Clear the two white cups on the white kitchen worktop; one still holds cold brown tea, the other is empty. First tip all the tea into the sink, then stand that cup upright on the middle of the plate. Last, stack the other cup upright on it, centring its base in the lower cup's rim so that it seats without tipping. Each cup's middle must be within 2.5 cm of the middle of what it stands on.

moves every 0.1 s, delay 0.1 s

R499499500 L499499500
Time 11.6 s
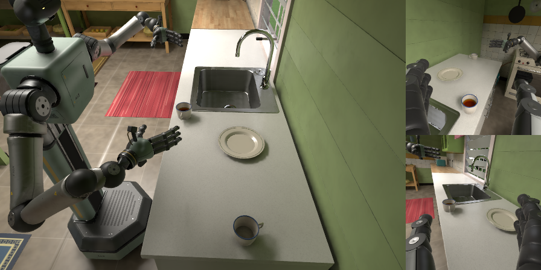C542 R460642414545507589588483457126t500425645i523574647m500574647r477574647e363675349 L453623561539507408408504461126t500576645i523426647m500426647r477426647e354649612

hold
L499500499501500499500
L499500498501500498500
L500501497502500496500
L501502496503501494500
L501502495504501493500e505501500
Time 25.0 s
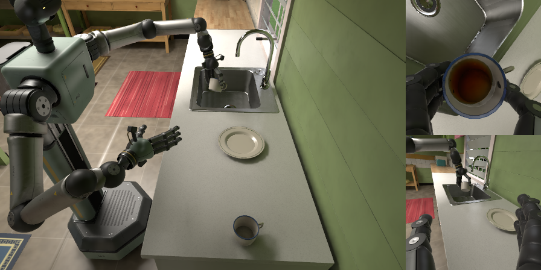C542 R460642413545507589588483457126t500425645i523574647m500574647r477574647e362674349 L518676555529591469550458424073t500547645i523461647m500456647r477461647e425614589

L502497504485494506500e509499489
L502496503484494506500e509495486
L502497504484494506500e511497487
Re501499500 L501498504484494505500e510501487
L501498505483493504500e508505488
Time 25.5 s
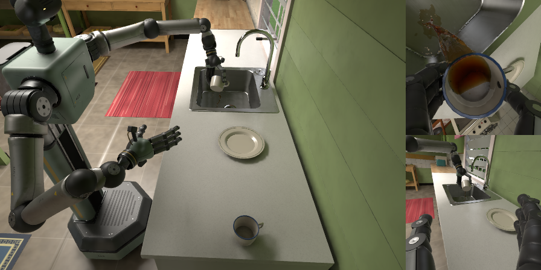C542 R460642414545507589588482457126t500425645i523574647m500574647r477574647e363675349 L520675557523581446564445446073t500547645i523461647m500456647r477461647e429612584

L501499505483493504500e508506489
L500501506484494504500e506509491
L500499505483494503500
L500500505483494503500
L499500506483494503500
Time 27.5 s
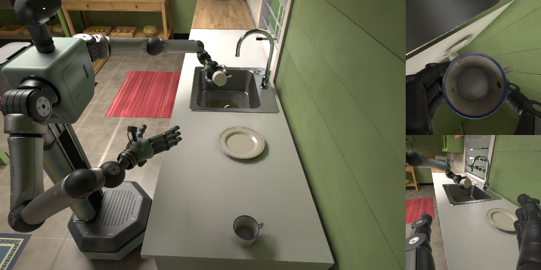C542 R460642414545507589588483457126t500425645i523574647m500574647r477574647e362675349 L523675565541517410576440523073t500547645i523461647m500456647r477461647e430634580

L498498500503501498500
L498497499507503496500
L498497497511504494500
L499497494513505492500
L500496489515506492500
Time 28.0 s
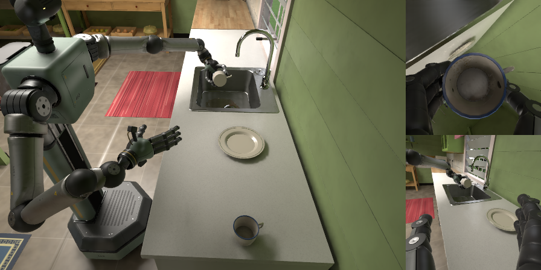C542 R460642414545507589588483457126t500425645i523574647m500574647r477574647e362675349 L523675565538524411573434514073t500547645i523461647m500456647r477461647e429631581

L502495484516506491500
L503494478516506491500e503486499
L503495472515506492500
L504495466515507492500
L504495465516507491500
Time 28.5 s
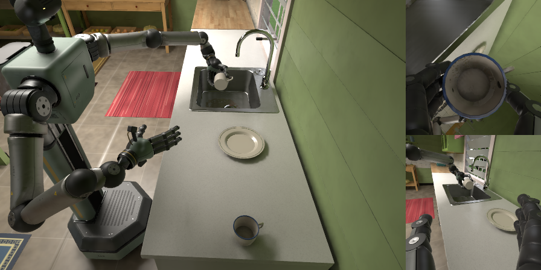C542 R460642414545507589588483457126t500425645i523574647m500574647r477574647e362675349 L525674555533543416562423485073t500547645i523461647m500456647r477461647e429624582

L505494464516506491500
L504495464516506491500
L504496464515506491500
L505497463515506491500
L506498463515506491500
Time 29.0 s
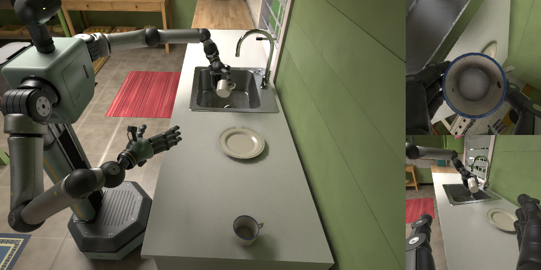C542 R460642414545507589588482457126t500425645i523574647m500574647r477574647e362675349 L528673536532561428545423455073t500547645i523461647m500456647r477461647e428623584

L506498463515506491500
L505499463515506491500
L504499463516506491500
L505499463516506491500
L505499463515506491500
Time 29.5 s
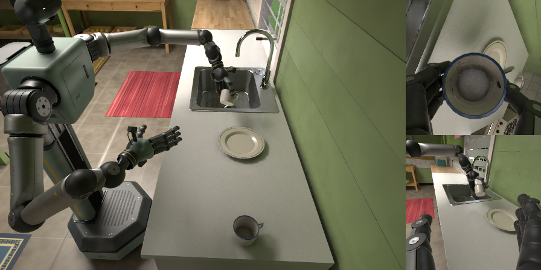C542 R460642413545507589588483457126t500425645i523574647m500574647r477574647e362675349 L532673516536575444526435429073t500547645i523461647m500456647r477461647e433619577

L505499463515506491500
L505499464516506491500
L505500464516506492500
L505500464515506492500
L504500464515506491500
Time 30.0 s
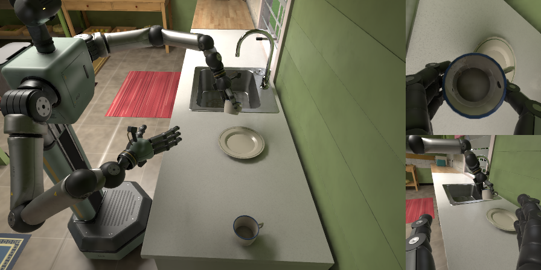C542 R460642413545507589588483457126t500425645i523574647m500574647r477574647e362675349 L536673497543582463508456411073t500547645i523461647m500456647r477461647e441613561

L504501464515506491500
L505502465515506491500
L505505465515506491500
L504508466515506491500
L504514466513506492500
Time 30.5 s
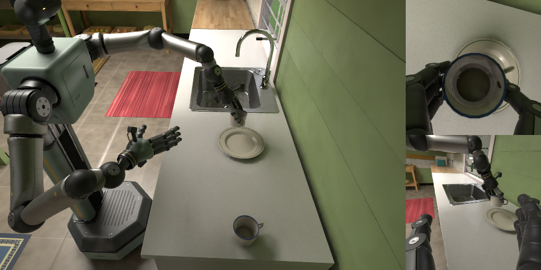C542 R460642413545507589588483457126t500425645i523574647m500574647r477574647e362675349 L540675477553583482491484402073t500547645i523461647m500456647r477461647e445609539

L504519468510504494500
L503521474506502497500
L502517482
L500511492
L499504499
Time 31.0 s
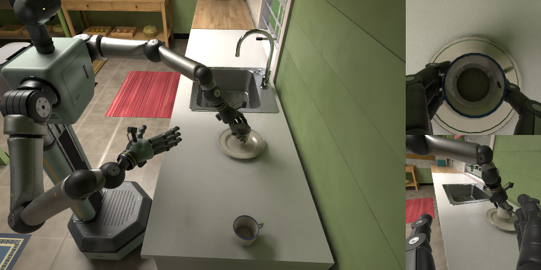C542 R460643413545507589588483457126t500425645i523574647m500574647r477574647e362675349 L544685461559580491484501401073t500547645i523461647m500456647r477461647e445614516

L498499501499500499500
hold
hold
hold
hold
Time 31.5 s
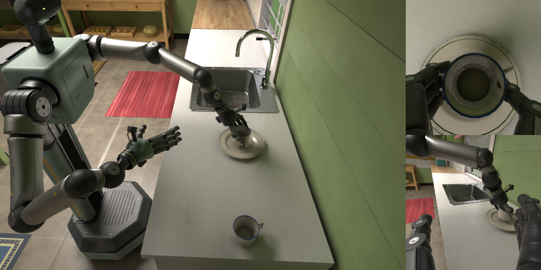C542 R460642413545507589588483457126t500425645i523574647m500574647r477574647e362675349 L544686460560580491484500401073t500547645i523461647m500456647r477461647e445615515

hold
L498498503
hold
hold
hold
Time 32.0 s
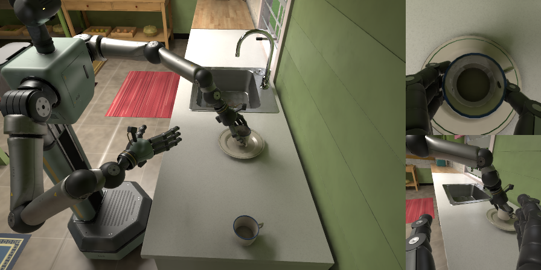C542 R460642413545507589588483457126t500425645i523574647m500574647r477574647e362675349 L544686461560580491484500401073t500547645i523461647m500456647r477461647e445615516

L498499501
L499501502
L499503503
L499504503501499500500
L500504504
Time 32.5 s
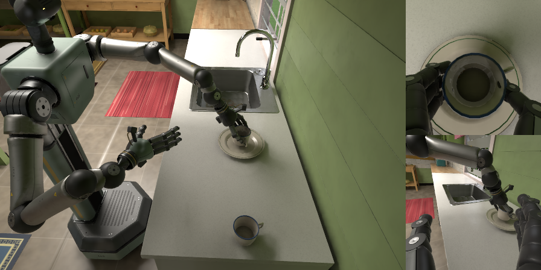C542 R460642413545507589588483457126t500425645i523574647m500574647r477574647e362675349 L544687461560580491484500401073t500547645i523461647m500456647r477461647e445615516

L500504503500500501500
L500504503
L499504503
L499504503
L499503502
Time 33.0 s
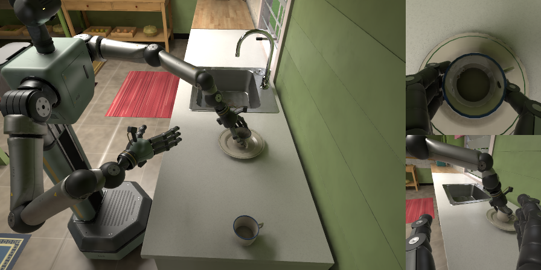C542 R460642413545507589588483457126t500425645i523574647m500574647r477574647e362675349 L545690462559581492484501401073t500547645i523461647m500456647r477461647e444617514

L498504501
L498504501501500500500
L498505502
L498498501499500500500
hold
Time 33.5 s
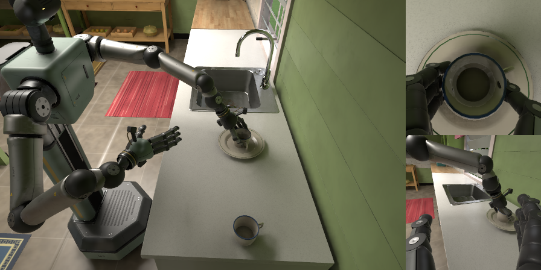C542 R460642413545507589588482457126t500425645i523574647m500574647r477574647e362675349 L545692462559580492485502401073t500547645i523461647m500456647r477461647e444619512

hold
L498499502500500500500
hold
hold
Lt500489500i500506500m500508500r500506500
